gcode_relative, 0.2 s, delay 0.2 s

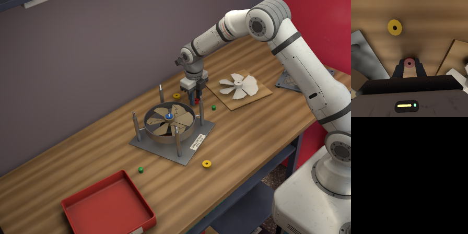R 661 35 19, 0 0 -100, 6 -100 0, 29. Camera -188 773 941, 60 -44 -66, -66 -75 -9

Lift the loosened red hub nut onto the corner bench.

G91 G1 X0.1 Y-0.1 Z-0.4 A0.0 B0.0 C0.0 S41.7
